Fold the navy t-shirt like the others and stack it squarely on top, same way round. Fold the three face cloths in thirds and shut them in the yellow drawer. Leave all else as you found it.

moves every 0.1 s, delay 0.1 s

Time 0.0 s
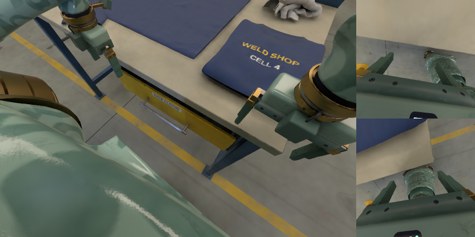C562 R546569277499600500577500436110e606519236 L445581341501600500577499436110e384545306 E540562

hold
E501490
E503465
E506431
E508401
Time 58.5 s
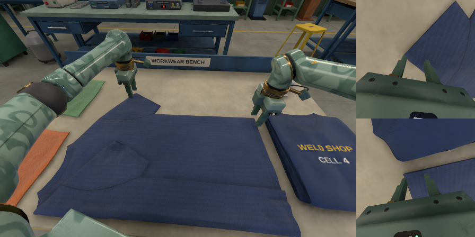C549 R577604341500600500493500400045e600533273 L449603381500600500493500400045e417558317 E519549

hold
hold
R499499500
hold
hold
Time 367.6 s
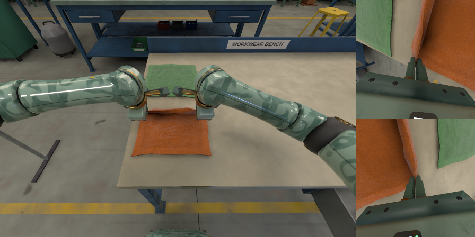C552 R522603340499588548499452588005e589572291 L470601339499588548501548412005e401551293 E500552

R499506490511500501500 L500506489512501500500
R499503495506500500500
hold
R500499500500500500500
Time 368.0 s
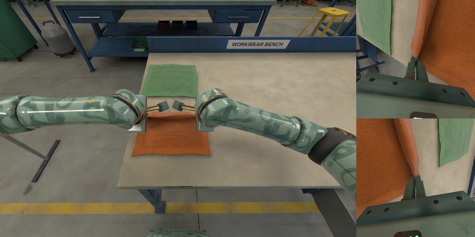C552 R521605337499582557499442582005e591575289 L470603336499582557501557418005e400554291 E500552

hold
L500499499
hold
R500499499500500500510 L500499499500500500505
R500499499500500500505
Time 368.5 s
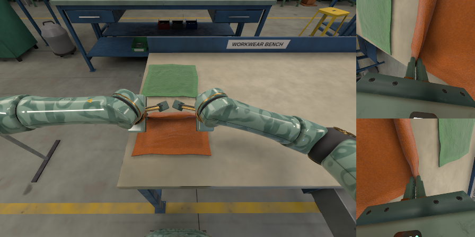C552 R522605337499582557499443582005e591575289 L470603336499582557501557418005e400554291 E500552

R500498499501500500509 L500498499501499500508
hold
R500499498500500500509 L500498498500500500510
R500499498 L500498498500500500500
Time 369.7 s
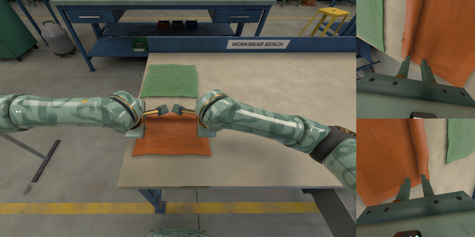C552 R522604329499586550499450586028e591574289 L470602328499586550502550414029e399552291 E500552

R501499483489500500500 L501499483489500500500
R501499482489500500500 L500498483488500500500
R501497482488500499505 L499497482488500500505
R502494481485500499500 L498495481486499500500
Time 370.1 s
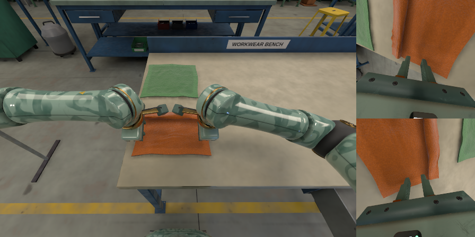C552 R522604320499594534499466594033e592569292 L470602319499594534502534406030e399548292 E500552

R503493480484500500505e501485507 L498493480484499500508
R503492479484500500500e502486506 L498492479483500500500
R503494481485500499500e501487505 L498493481486500500500
R502497485489500499500 L499497486490500500500
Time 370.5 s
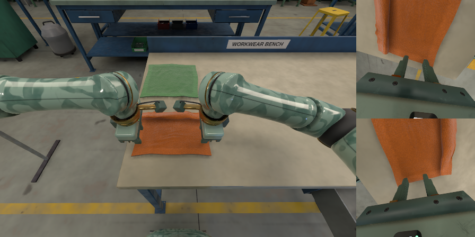C552 R523600312500599511498489599038e593562294 L469598311500599512502512401038e398543293 E500552

R501501488492500500504 L499501488492500500504
R501502489493500500500 L500503488493500500500
R500502491495500500500 L500502491494500500500
R500500495497500500500
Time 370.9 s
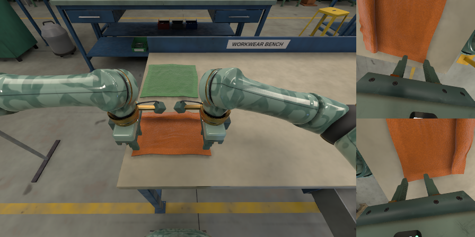C552 R523601307500600501499499600042e593561295 L469599306500600501502501400042e398543293 E500552

hold
hold
hold
R500507498501500500494 L499506498500500500494
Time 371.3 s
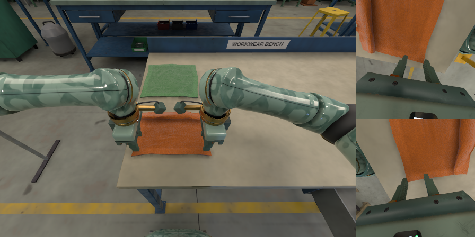C552 R523601307500600500498500600042e593561295 L469599306500600500502500400042e399543293 E500552

R500514496501500500488 L498513496500500500488
R500516494 L497516496
R500514495 L497514497
R500509496 L498509497
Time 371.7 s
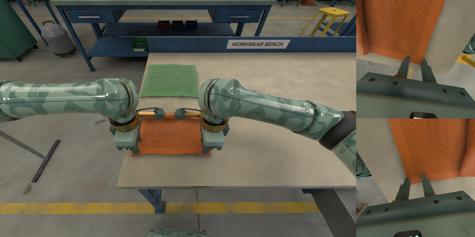C552 R523607305500600500498500600030e593565293 L468605305500600500502500400030e398546292 E500552

R500503498
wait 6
R500500500
R500501500 L500501500
R500502499 L500502500
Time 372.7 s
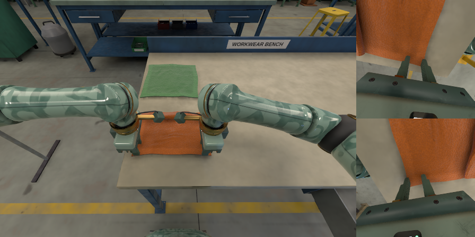C552 R523609305500600500498500600030e593567292 L468606305500600500502500400030e397548291 E500552

R500503499 L500503499
R500503499 L500503499
L500503499
R500502499 L500503499
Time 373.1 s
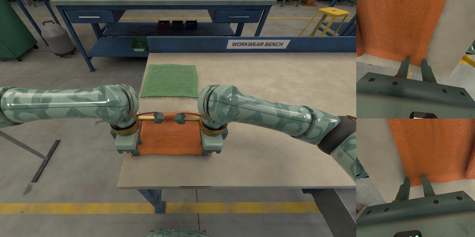C552 R523609305500600501498499600030e593568292 L468608305500600500502500400030e397549291 E500552

R500503499 L500503499
hold
L500503499
R500502500499500500495 L500503500500500500495
R500502501 L500503501
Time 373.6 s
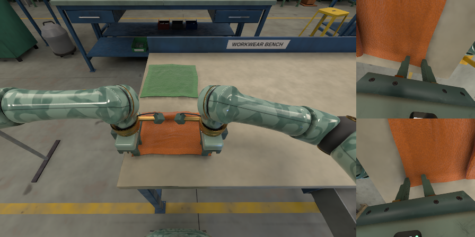C552 R523609305500600501498499600028e593568292 L468608305500600501502501400030e397549291 E500552

R500503502500500500495 L500503501500500500490
R500502502 L500503502
R500502502500500500494 L500503502499500500496
R500503503 L500503503
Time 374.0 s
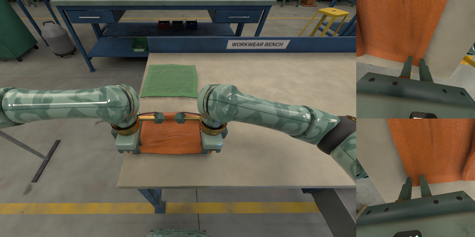C552 R523609306500600501498499600016e593568292 L468608306500600501502501400017e397549291 E500552

R500503503500500500495 L500503503500500500494
L500503503
R500502502500500500494 L499503503500500500494
R501502503500500500494 L499503503500500500494
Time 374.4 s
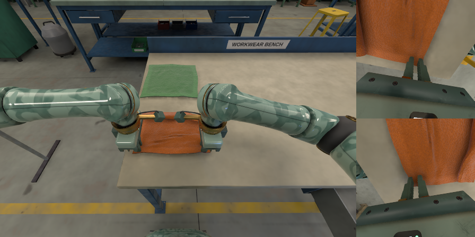C552 R523609307500600501498499600009e593568292 L468608307500600500502500400001e398549292 E500552

R501503503 L499503502
R500503503 L500503503
hold
R500502502
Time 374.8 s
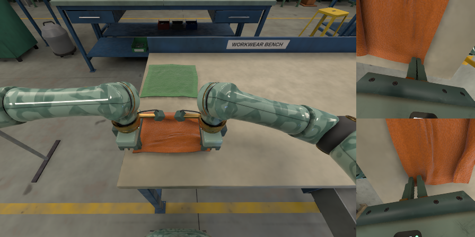C552 R523609307500600501498499600009e593568292 L468608307500600500502500400001e398549292 E500552

hold
hold
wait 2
L499498501500500501500
L499495501500500501519
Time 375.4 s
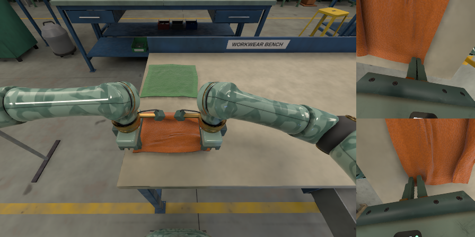C552 R523609308500600501498499600009e593568292 L468607307500600500502500400001e398549292 E500552

L500496504
R501503500 L501498507500500500528
L501499509
L501500508
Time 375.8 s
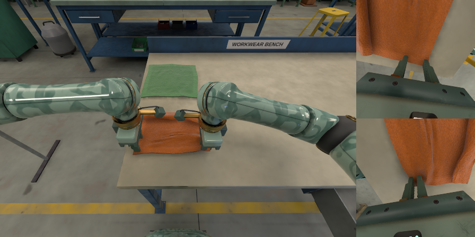C552 R523609308500600501498499600009e593568292 L468606310500600500502500400040e399548292 E500552

L501500505
hold
hold
L500500494500500500503
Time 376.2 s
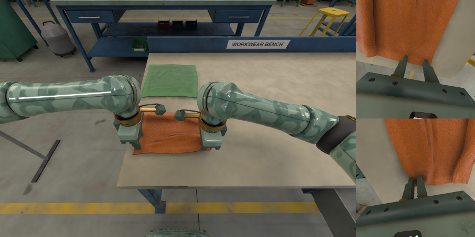C552 R523609308499600501498499600009e593568292 L469606311500600500502500400040e399548293 E500552

L501501489
L501500492
L500500497
hold
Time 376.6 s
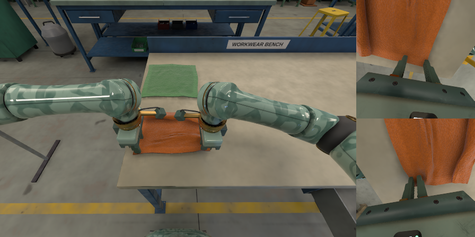C552 R523609308499600501498499600009e593568292 L469606308500600500502500400043e399548292 E500552

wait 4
L501502500
L501504500
L500504500
L500503500
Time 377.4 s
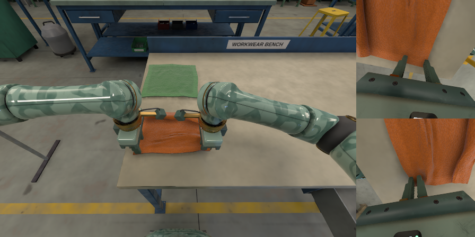C552 R523609308499600501498499600009e593568292 L469608308500600500502500400043e399549292 E500552

L500504500
hold
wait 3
L500503500500500500495
hold
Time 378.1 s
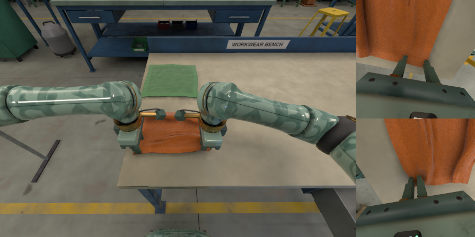C552 R523609308499600501498499600009e593568292 L469608308500600500502500400038e399549292 E500552

hold
hold
L500503500500500500494
hold
L500504500
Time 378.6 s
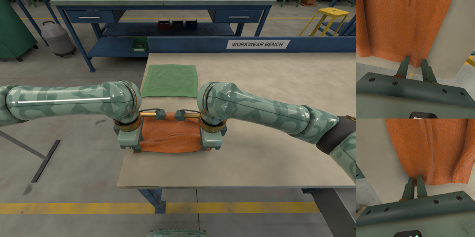C552 R523609308499600501498499600009e593568292 L469608308500600501502501400032e399549292 E500552

hold
L500503500499500500495
hold
L500503500500500500500
hold
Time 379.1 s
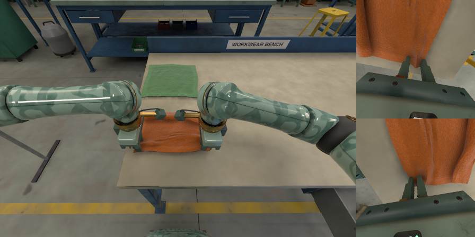C552 R523609308499600501498499600009e593568292 L469608308500600500502500400027e399549292 E500552

L500504500
hold
hold
L500503500
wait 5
L500504500
hold
hold
L500503500
hold
hold
hold
hold
L500504500
hold
hold
L500503500
hold
hold
hold
hold
L500504500
hold
hold
L500503500
hold
hold
hold
hold
L500504500
hold
hold
L500503500
hold
hold
hold
hold
L500504500
hold
hold
L500503500
hold
L500504501500500500494
hold
L499503500
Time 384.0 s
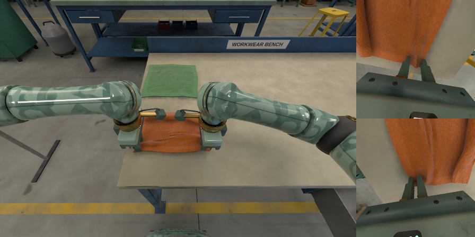C552 R523609308499600501498499600009e593568292 L469608309500600501502501400022e399549292 E500552

hold
L500504500500500500495
hold
L500503500
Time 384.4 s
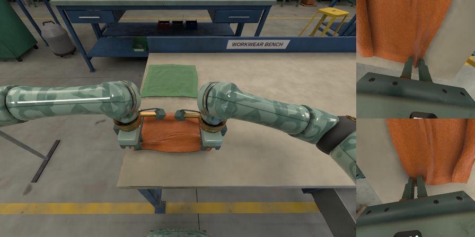C552 R523609308499600501498499600009e593568292 L469608309500600501502501400017e399549292 E500552

hold
L500504500499500500494
hold
L499503500
hold
L500504500500500500494
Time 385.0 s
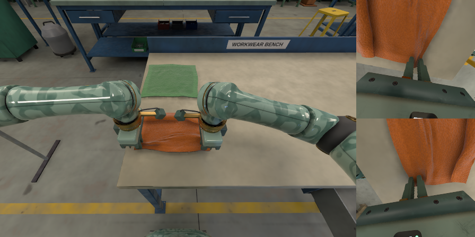C552 R523609308499600501498499600009e593568292 L469608309500600500502500400011e398549292 E500552

L500504500500500501494
hold
L500503500
hold
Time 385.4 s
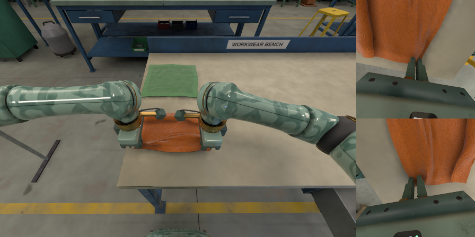C552 R523609308499600501498499600009e593568292 L469608309500600501502501400005e399549292 E500552

L500504500500500500490
hold
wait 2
L500503501
hold
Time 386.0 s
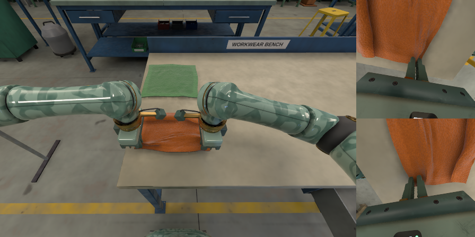C552 R523609308499600501498499600009e593568292 L469608309500600501502501400005e399549292 E500552

hold
L499504500
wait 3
R500495502499500499500 L500496502499500500500
R500487505 L501488505
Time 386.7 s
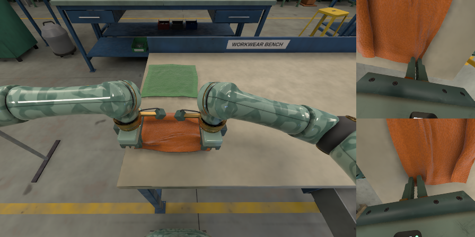C552 R523609308500600501498499600009e593567293 L469608309500600501502501400005e399548292 E500552

R499483507 L502482506
R500481506499501500500 L502479504499500501500
R500475506 L501475505
R501469509 L500472507
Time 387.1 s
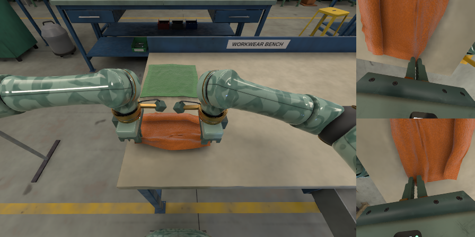C552 R523603310500600500499500600009e592561295 L469601311500600500501500400004e400544293 E500552

R501467510e498475508 L500469508
R501467509e497476507 L501469508
R500466510e497473506 L501469508
R500467508500500499500e497472505 L501469507
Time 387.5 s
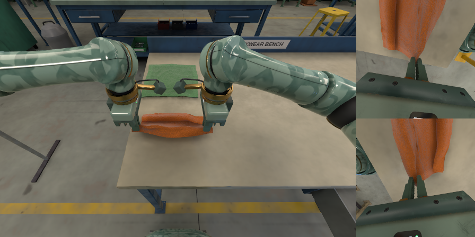C552 R523587315500600499499501600009e591547299 L470586314500600499501499400004e401532294 E500552

R501467503e499472504 L501469503500499500500
R502467498e501473502 L501469498
R502467496 L501469496
R501466496 L501468496
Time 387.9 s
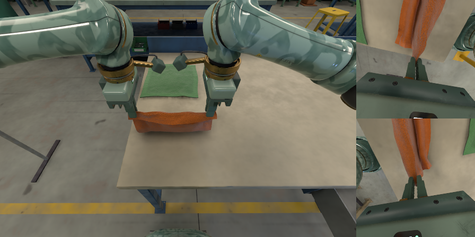C552 R524572316500600499499501600009e591535300 L470572315500600499502499400004e402523294 E500552

R501467496 L501469496
R501469495 L501471496
R502476491e504472494 L501477492
R501484488 L501484488
